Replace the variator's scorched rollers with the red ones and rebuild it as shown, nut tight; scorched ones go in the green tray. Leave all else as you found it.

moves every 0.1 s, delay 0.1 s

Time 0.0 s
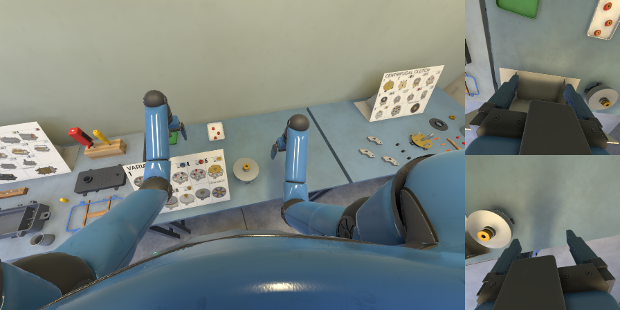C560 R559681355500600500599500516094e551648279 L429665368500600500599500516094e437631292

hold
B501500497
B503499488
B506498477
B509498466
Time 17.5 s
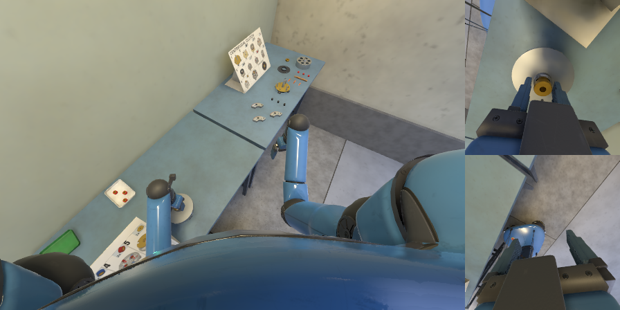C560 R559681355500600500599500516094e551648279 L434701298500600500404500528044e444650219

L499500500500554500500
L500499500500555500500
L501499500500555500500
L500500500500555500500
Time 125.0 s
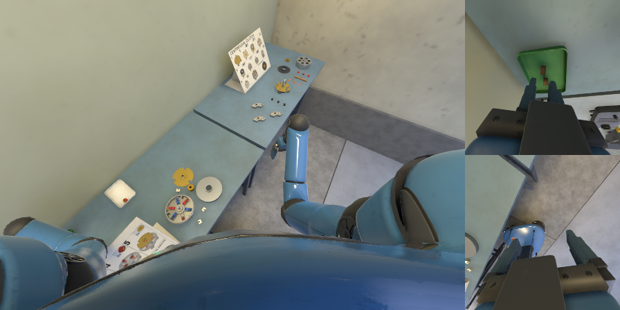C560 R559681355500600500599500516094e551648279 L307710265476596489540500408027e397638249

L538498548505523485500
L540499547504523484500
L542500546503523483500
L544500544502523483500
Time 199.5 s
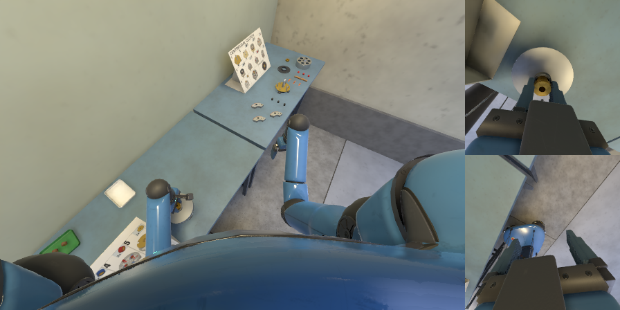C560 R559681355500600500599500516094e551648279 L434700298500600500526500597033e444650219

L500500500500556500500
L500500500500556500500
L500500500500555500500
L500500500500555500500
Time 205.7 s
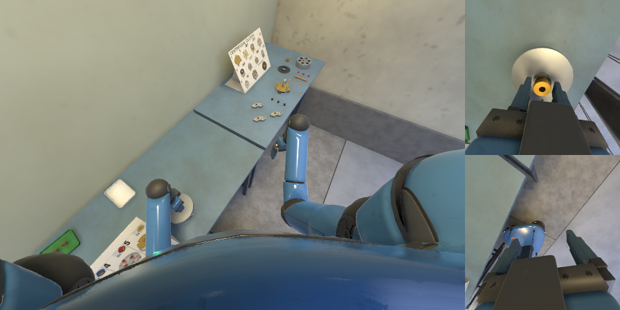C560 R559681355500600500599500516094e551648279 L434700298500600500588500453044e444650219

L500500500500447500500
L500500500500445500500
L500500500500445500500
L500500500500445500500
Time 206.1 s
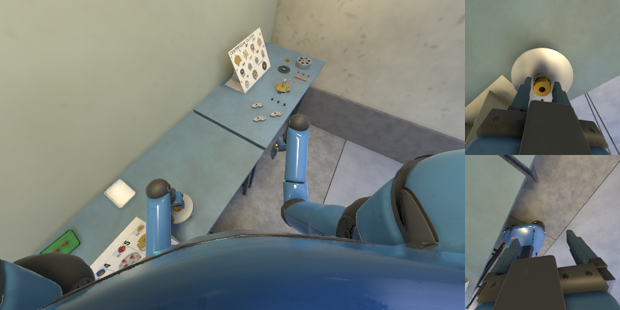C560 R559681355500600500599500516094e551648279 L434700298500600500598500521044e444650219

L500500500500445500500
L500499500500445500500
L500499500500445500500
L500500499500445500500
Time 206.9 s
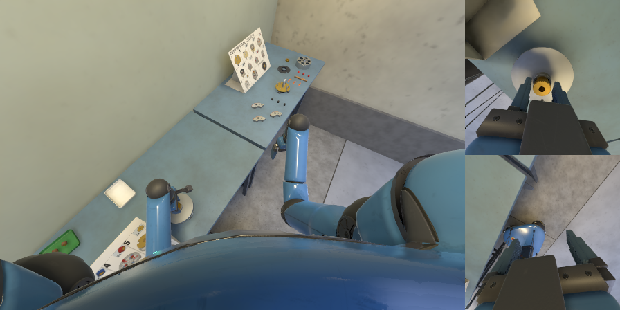C560 R559681355500600500599500516094e551648279 L434700298500600500468500595044e444650220

L500500500500445500500
L500499500500448500476
L500499500500468500500
L500500500500489500500
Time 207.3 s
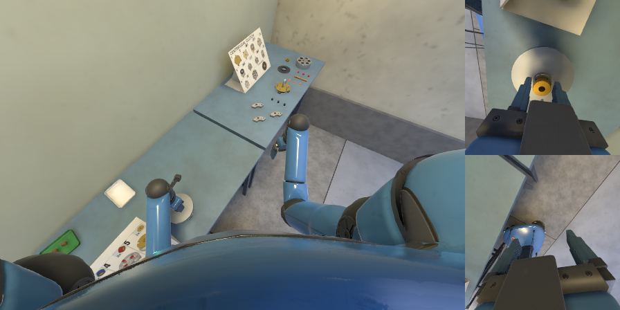C560 R559681355500600500599500516094e551648279 L434700298500600500409501541044e444650220

hold
hold
hold
hold
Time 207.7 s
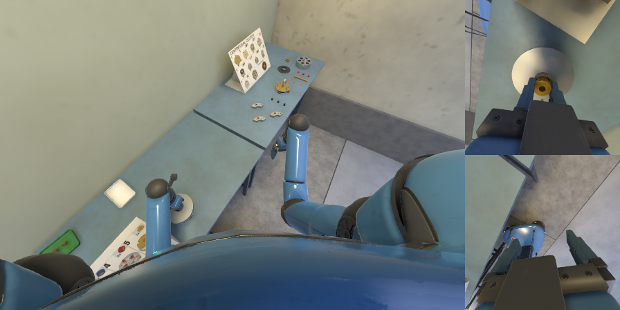C560 R559681355500600500599500516094e551648279 L434700298500600500405501532031e444650220

hold
L500500500501524501500
L500500500501547501500
L500500500500554500500
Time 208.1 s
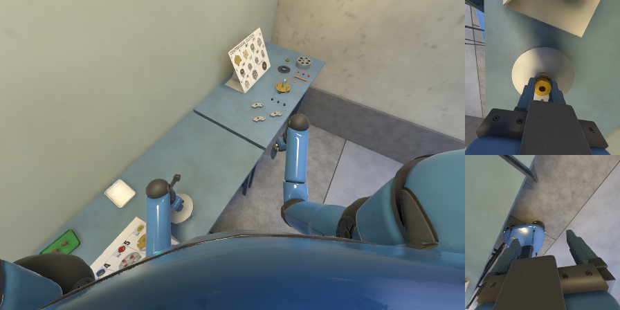C560 R559681355500600500599500516094e551648279 L434700298500600500416500555031e444650219

L499500500500555500500
L499500500501555500500
L499500500500555500500
L499500500500555500500
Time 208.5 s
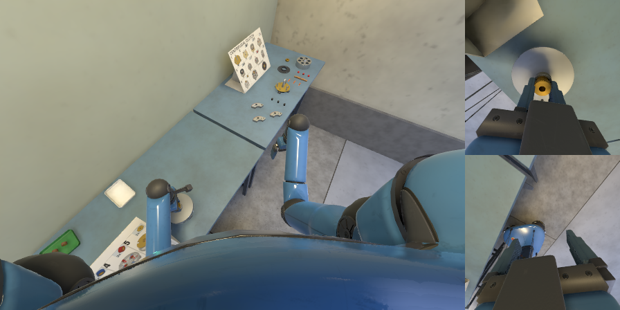C560 R559681355500600500599500516094e551648279 L434700298500600500484500599031e444650219

L499500501501556500500
L499500501500555500500
L499500501500555500500
L499500501500555500500
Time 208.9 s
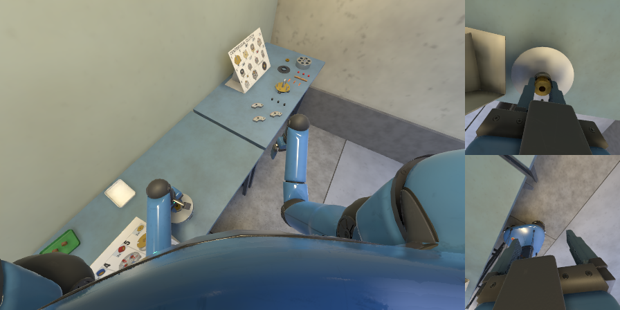C560 R559681355500600500599500516094e551648279 L434700298500600500563500578031e444650220

L499500501500555500500
L500500501500556500500
L500500501500556500500
L500500501500555499500
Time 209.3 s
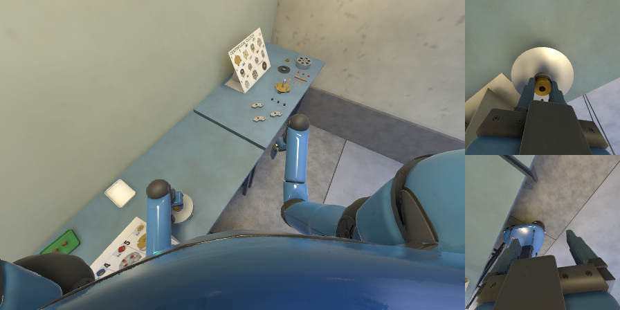C560 R559681355500600500599500516094e551648279 L434700298500600500600500504031e444650219

L500500501500551500513
L500499501500532500500
L500499501500511499500
L500500501
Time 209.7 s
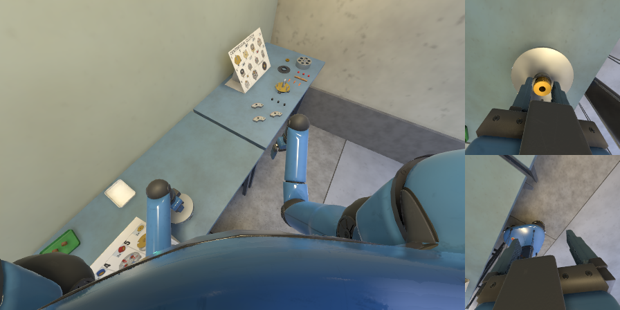C560 R559681355500600500599500516094e551648279 L434700298500600500585500447044e444650219

L500500500500496500500
L501500500500476500500
L501500499500456500500
L500500499500447500500
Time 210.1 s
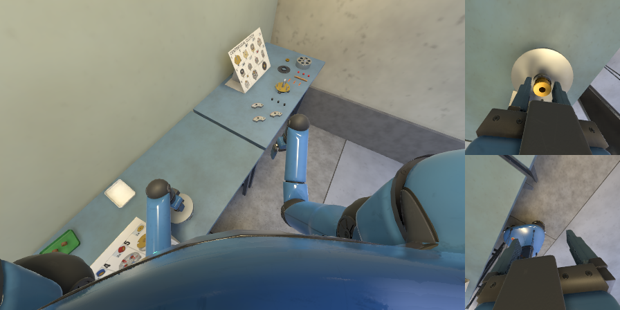C560 R559681355500600500599500516094e551648279 L434700298500600500598500479044e444650219

L500500500500445500500
L500500500500444500500
L500499500500445500500
L500499500500445500500
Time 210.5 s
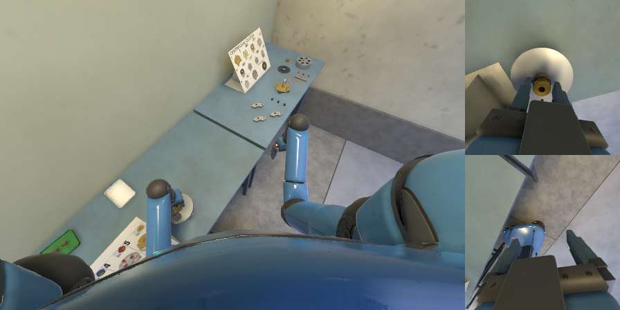C560 R559681355500600500599500516094e551648279 L434701298500600500586500550044e444650219

L500500500500445500500
L500500500500445500500
L500500500500445500500
L500500500500445500500
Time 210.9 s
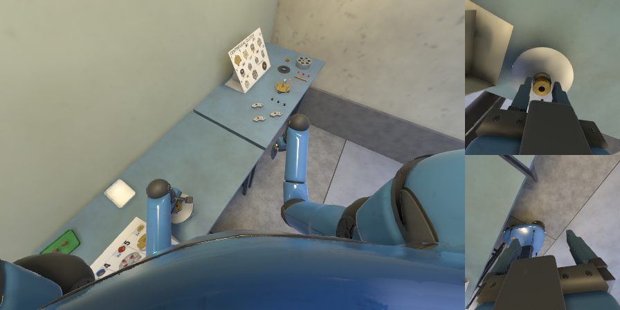C560 R559681355500600500599500516094e551648279 L434700298500600500510500600044e444650219

L500500500500445500500
L500500500500444500500
L500500499500445500500
L500499499500445500500
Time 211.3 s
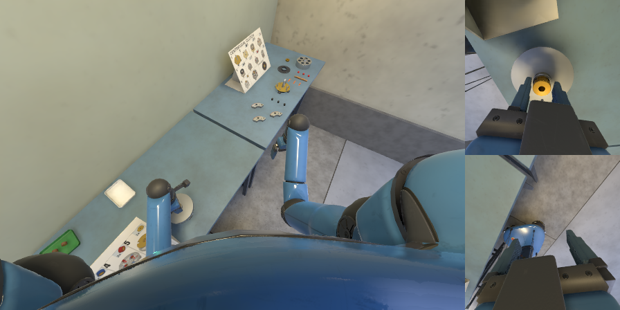C560 R559681355500600500599500516094e551648279 L434701298500600500440500580044e444650219

L500499500501448500476
L500500500501468500500
L500500500500489500500
hold
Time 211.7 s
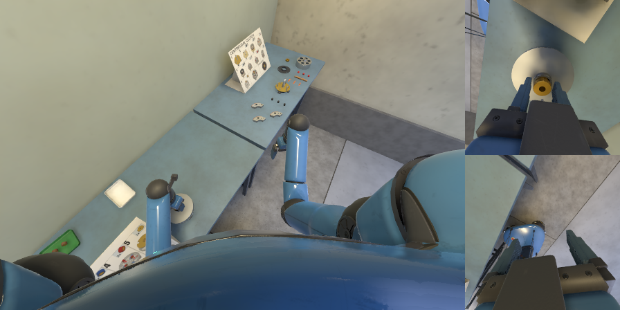C560 R559681355500600500599500516094e551648279 L434700298500600500405500532037e444650219

hold
hold
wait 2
L500500500500524500500
L500500500500547500500
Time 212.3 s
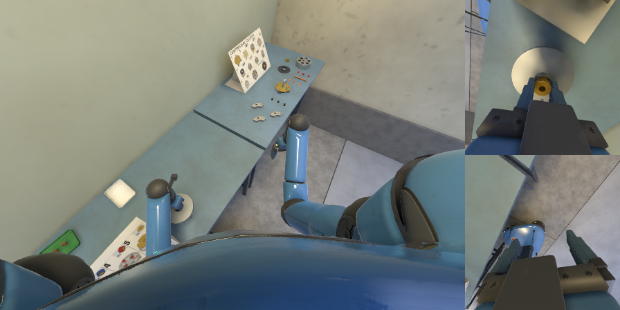C560 R559681355500600500599500516094e551648279 L434700298500600500405500532033e444650219

L500500500500555500500
L500500500500555500500
L500500500500555500500
L499500500500555500500
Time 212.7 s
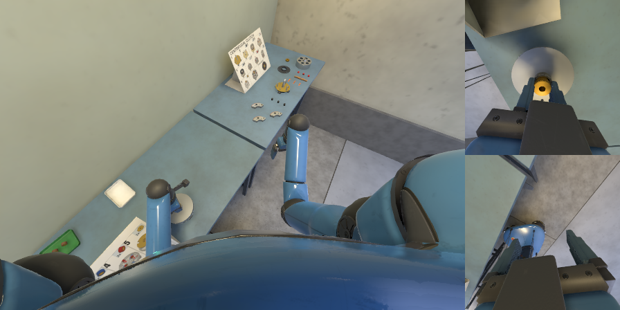C560 R559681355500600500599500516094e551648279 L434700298500600500455500589033e444650219

L499500500500555500500
L499500501500555500500
L500500501500555500500
L500500501500555500500
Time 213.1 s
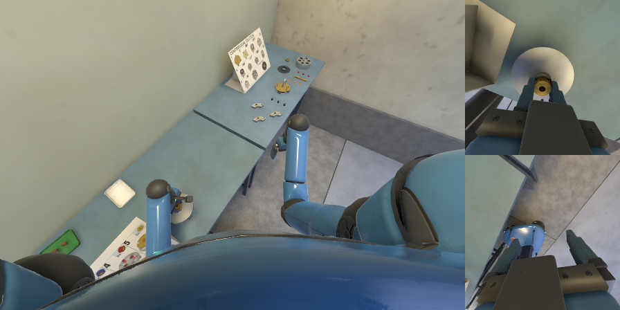C560 R559681355500600500599500516094e551648279 L434701298500600500536500593033e444650219

L500500501500556500500
L500500501500555500500
L500500501500555500500
L500500501500555500500
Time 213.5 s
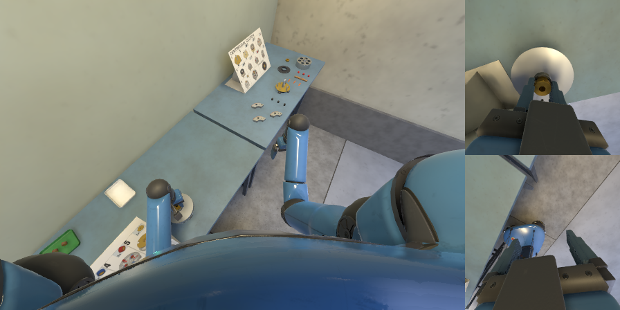C560 R559681355500600500599500516094e552648279 L434701298500600500594500535032e445650219

L500500501500555500500
L500500501500552500512
L500500500500532500500
L500500500500511500500
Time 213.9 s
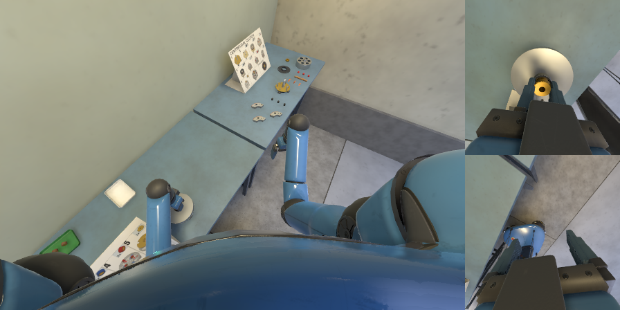C560 R559681355500600500599500516094e551648279 L434701298500600500587500450031e444650219

hold
hold
hold
L500500500500496500500
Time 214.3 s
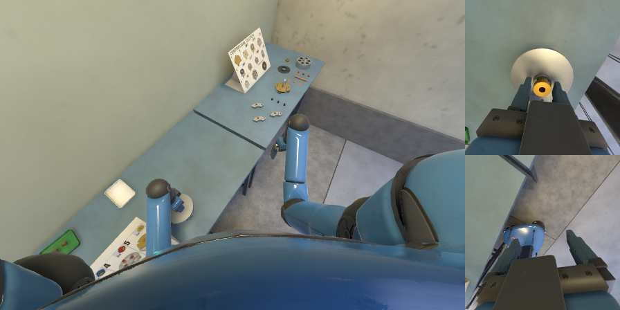C560 R559681355500600500599500516094e551648279 L434701298500600500585499447044e444650219

L500499500500476500500
L500499500500456500500
L500500500500447500500
L500500499500445500500
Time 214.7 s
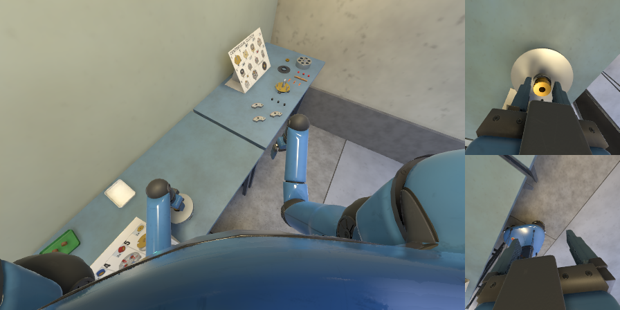C560 R559681355500600500599500516094e551648279 L434701298500600500598500479044e444650220

L500500499500445500500
L500500500500445500500
L500500500500445500500
L500499500500445500500
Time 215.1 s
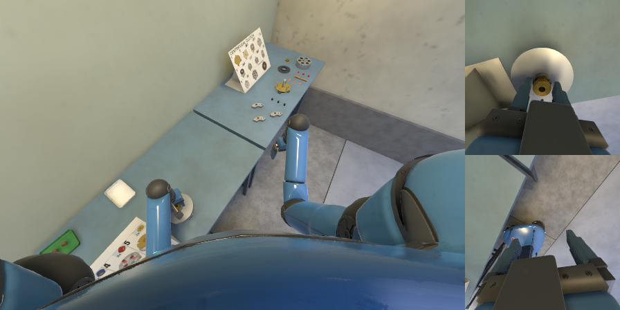C560 R559681355500600500599500516094e551648279 L434701298500600500581500559044e444650219

L500499500500445500500
L500500500500445500500
L500500500500445500500
L500500500500444500500
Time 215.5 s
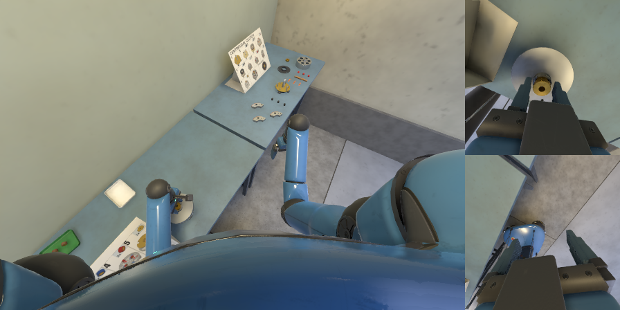C560 R559681355500600500599500516094e551648279 L434701298500600500510500600044e444650219

L500500500500445500500
L500500500500445500500
L500500500500445500500
L500499500500448500476
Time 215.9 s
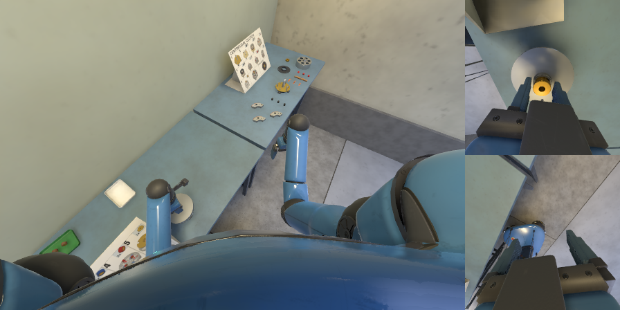C560 R559681355500600500599500516094e551648279 L434701298500600500432500573044e444650219

L500499500500468500500
L500500500500489500500
hold
hold
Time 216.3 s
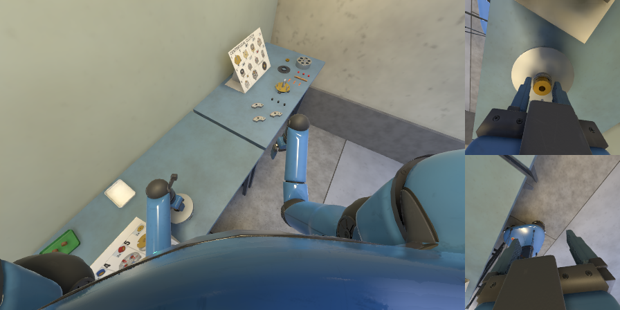C560 R559681355500600500599500516094e551648279 L434701298500600500405500532040e444650219

hold
hold
hold
L500500500500524500500
L500500500500547500500
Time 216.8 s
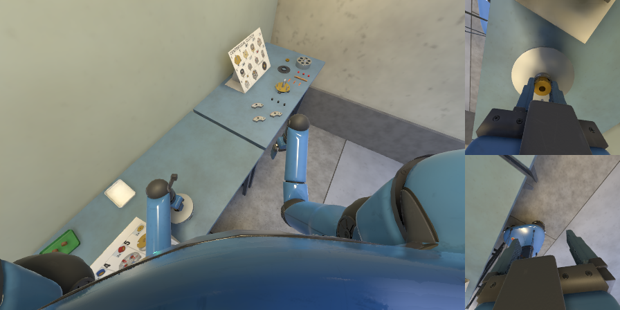C560 R559681355500600500599500516094e551648279 L434701298500600500407500537033e444650219

L500500500500554500500
L499500500500555500500
L499500500500555500500
L499500500500555500500
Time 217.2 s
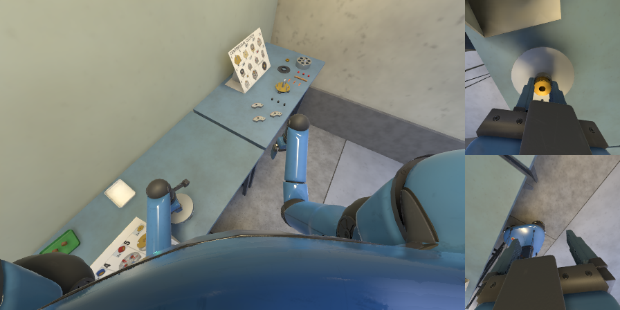C560 R559681355500600500599500516094e551648279 L434701298500600500464500593033e444650219

L499500500500555500500
L499500501500555500500
L499500501500555500500
L499500501500555500500
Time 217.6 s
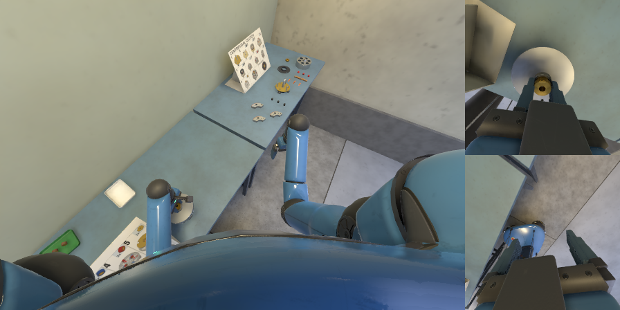C560 R559681355500600500599500516094e551648279 L434701298500600500536500593033e444650219

L499500501500555500500
L499500501500555500500
L499500501500555500500
L500500501500556500500
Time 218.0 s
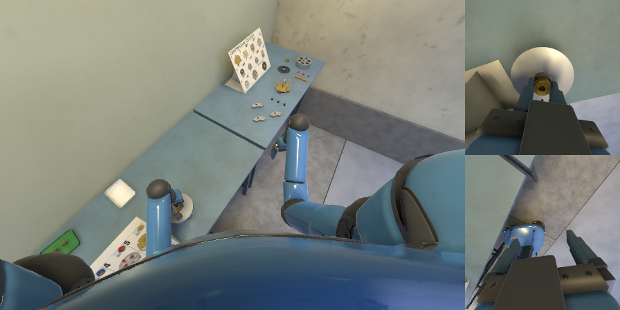C560 R559681355500600500599500516094e551648279 L434701298500600500594500535033e444650219

L500500502500556500500
L500500502500551500511
L500499501501532500500
hold
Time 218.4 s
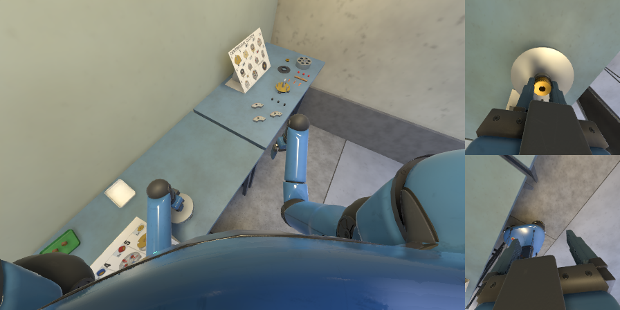C560 R559681355500600500599500516094e552648279 L434701298500600500587500451033e445650219

hold
hold
L500500500
L500500500500496500500
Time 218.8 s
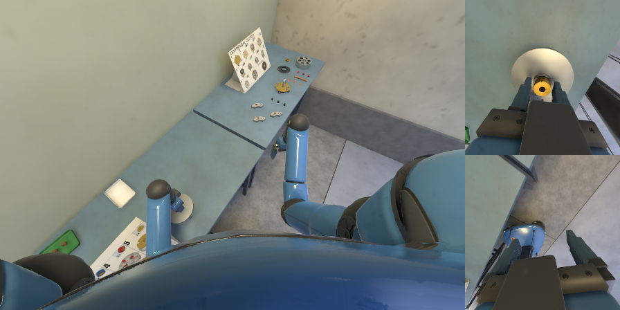C560 R559681354500600500599500516094e551648279 L434701298500600500585500447044e444650219

L500500500500477500500
L500500500500456500500
L500500500500447499500
L500500500500445499500
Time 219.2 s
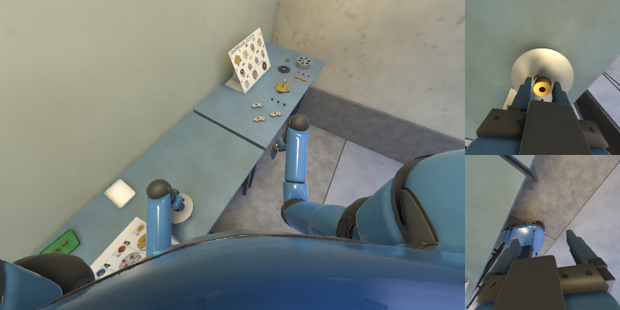C560 R559681355500600500599500516094e551648279 L434701298499600500598501479044e444650219

L500500499500444500500
L500500499500445500500
L500500500500445500500
L500499500500445500500
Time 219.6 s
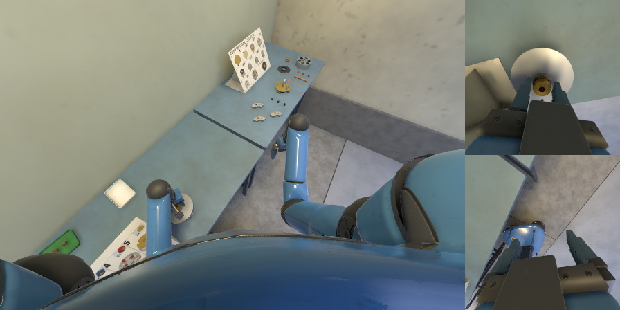C560 R559681355500600500599500516094e551648279 L434701298500600500574500567044e444650219

L500499500500445500500
L500500500500445500500
L500500500500445500500
L500500500500445500500
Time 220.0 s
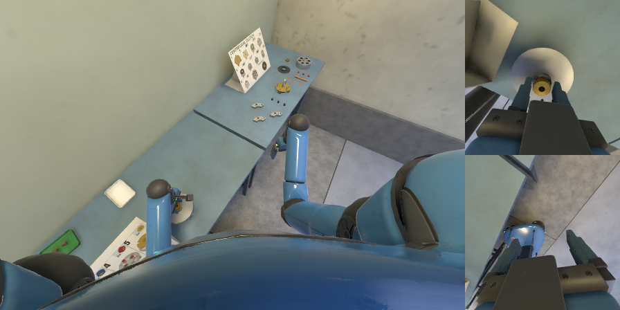C560 R559681355500600500599500516094e551648279 L434701298500600500499500600044e444650219

L500500500500445500500
L500500500500445500500
L500500500501445500500
L500500499501449500476
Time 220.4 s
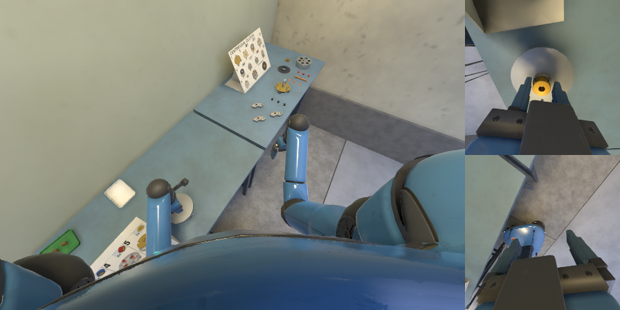C560 R559681355500600500599500516094e551648279 L434701298500600499432500573044e444650220

L500499499500468500500
L500499500500489500500
hold
L500500500500500500500
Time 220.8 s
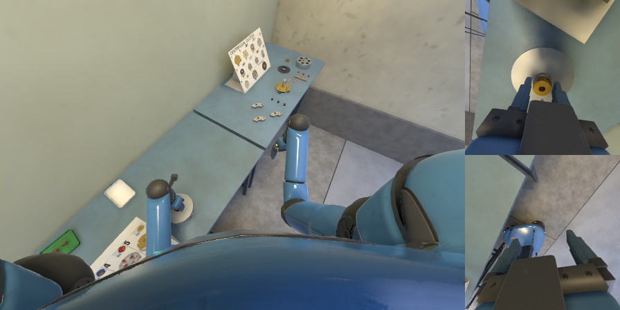C560 R559681355500600500599500516094e551648279 L434701298500600500405500532040e444650219

L500500500
hold
hold
L500500500500514500500
L500500500500527500500
